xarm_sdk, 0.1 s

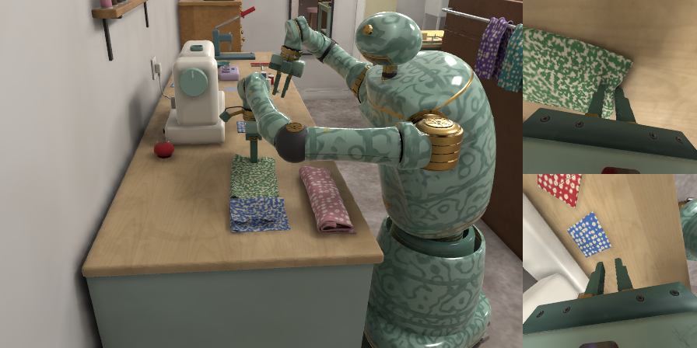R 465 -318 272, 26 -2 -97, -94 24 -26, 20. L 565 -77 145, 0 5 -100, -5 -100 -5, 20. Base. Camera 622 1092 686, -6 -89 -46, -100 7 0
right.set_servo_cartesian([465.1, -318.0, 272.4, -165.2, 2.7, -103.7])
right.set_gripper_position(152)
left.set_servo_cartesian([564.6, -76.7, 145.1, -177.1, -0.1, -2.9])
left.set_gripper_position(151)
base.move(0.0, 0.0, 0.0)

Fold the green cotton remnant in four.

right.set_servo_cartesian([465.3, -317.9, 272.3, -165.2, 2.7, -103.7])
left.set_servo_cartesian([565.2, -75.5, 144.6, -177.0, -0.1, -3.0])
left.set_gripper_position(105)
